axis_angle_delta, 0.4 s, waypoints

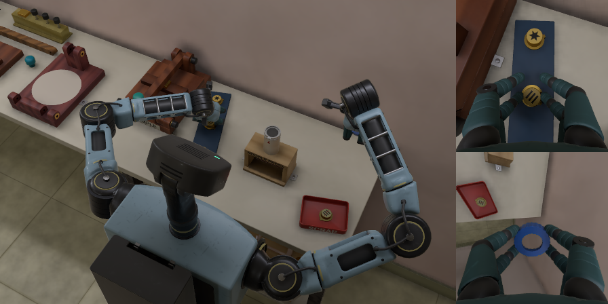R 524 -240 350, 46 -1 -89, 88 9 46, 36, tips 18 -26 131, 19 26 131, -19 28 131, -19 -28 131. L 599 255 42, 47 16 -87, 32 -95 0, 21, tips 19 19 131, 19 -19 131, -19 -21 132, -19 22 132. Base. Camera -400 -366 1399, 53 29 -80, 47 -88 -1

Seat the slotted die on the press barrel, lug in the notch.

right position: 0.0 0.0 0.0; gripper: 2.1; thumb: -0.1 1.2 -0.2; index: 0.3 -1.9 -0.6; middle: 0.3 -2.1 -0.6; ring: 0.3 2.1 -0.7
left position: 0.0 0.1 2.6; gripper: 2.2; thumb: 0.0 0.0 0.0; index: 0.0 -0.1 0.0; middle: 0.0 0.6 -0.2; ring: 0.0 -0.7 -0.2
